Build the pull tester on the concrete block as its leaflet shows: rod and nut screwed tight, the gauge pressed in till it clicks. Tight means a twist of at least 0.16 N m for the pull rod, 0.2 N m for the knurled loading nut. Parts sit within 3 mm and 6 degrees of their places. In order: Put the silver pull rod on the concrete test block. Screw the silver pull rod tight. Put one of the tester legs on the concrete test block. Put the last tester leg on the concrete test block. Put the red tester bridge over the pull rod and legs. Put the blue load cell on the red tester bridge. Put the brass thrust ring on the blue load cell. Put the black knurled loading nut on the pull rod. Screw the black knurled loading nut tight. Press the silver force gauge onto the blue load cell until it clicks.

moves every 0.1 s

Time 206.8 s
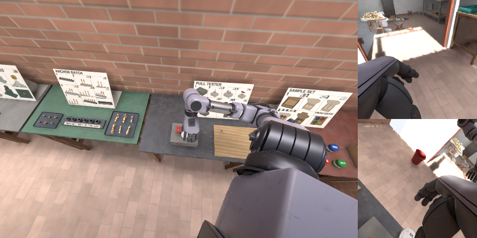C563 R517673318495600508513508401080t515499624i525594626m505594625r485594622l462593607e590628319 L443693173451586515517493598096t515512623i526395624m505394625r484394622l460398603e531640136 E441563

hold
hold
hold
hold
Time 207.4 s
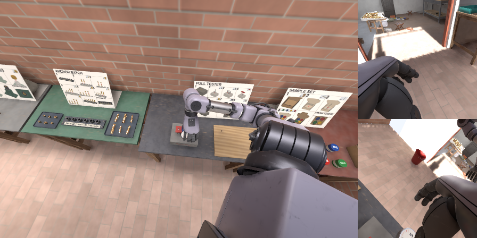C563 R517673318495600508512508401080t515499624i525594626m505594625r485594622l462593607e590628319 L443693173451586515517493598096t515512623i526395624m505394625r484394622l460398603e531640136 E441563

done
